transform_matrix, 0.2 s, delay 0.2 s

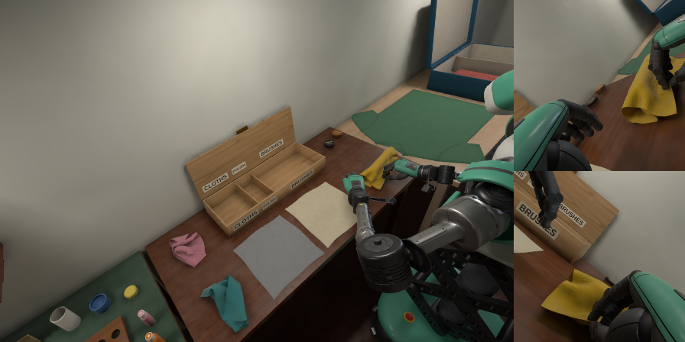R 415 -46 832, 56 9 -82, 81 14 57, 0, tips 15 45 122, 22 55 125, 4 53 124, -12 50 121, -28 52 109. L 443 139 869, 32 -34 -88, -60 65 -47, 70, tips 15 -4 124, 21 -89 125, 4 -89 125, -13 -90 122, -28 -92 108. Base. Camera 17 835 1692, 66 -39 -65, -61 -78 -15
right matrix: -0.165 0.811 0.562 0.415 0.986 0.136 0.092 -0.046 -0.002 0.569 -0.822 0.832; gripper: 0.000; thumb: 0.015 0.045 0.122; index: 0.022 0.055 0.125; middle: 0.004 0.053 0.124; ring: -0.012 0.050 0.121; little: -0.028 0.052 0.109
left matrix: -0.733 -0.601 0.320 0.443 -0.681 0.648 -0.342 0.139 -0.002 -0.469 -0.883 0.869; gripper: 0.070; thumb: 0.015 -0.004 0.124; index: 0.021 -0.089 0.125; middle: 0.004 -0.089 0.125; ring: -0.013 -0.090 0.122; little: -0.028 -0.092 0.108
base: 0.000 0.000 0.000

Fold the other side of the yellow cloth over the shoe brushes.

right matrix: -0.178 0.809 0.560 0.397 0.984 0.147 0.100 -0.043 -0.001 0.569 -0.822 0.826; thumb: 0.016 0.052 0.119; index: 0.021 0.048 0.123; middle: 0.004 0.052 0.123
left middle: 0.004 -0.090 0.125
